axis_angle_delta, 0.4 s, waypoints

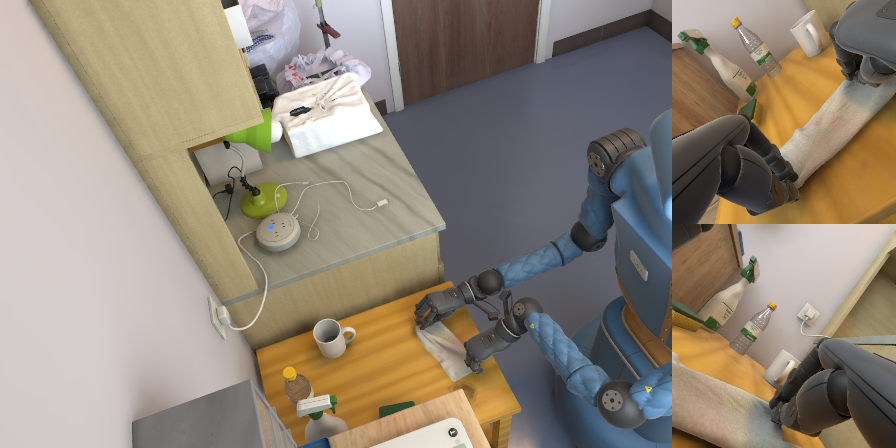R 640 -264 529, 71 0 -71, 71 0 71, 0, tips 16 40 124, 24 48 124, 6 50 126, -13 48 121. L 553 -110 527, 14 1 -99, -99 -4 -14, 0, tips 16 -37 124, 24 -51 125, 6 -48 125, -13 -48 121. Camera 857 520 1914, -5 -67 -74, -94 28 -19

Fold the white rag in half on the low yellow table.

right position: 0.3 0.0 0.3; gripper: 2.1; thumb: 0.1 -1.2 0.0; index: 0.2 1.8 0.0; middle: 0.0 1.5 -0.1; ring: -0.1 1.6 0.0
left position: -0.5 -0.1 -0.3; gripper: 2.1; thumb: 0.1 0.8 -0.1; index: 0.1 -1.6 -0.1; middle: 0.0 -1.7 -0.1; ring: -0.1 -1.5 0.0
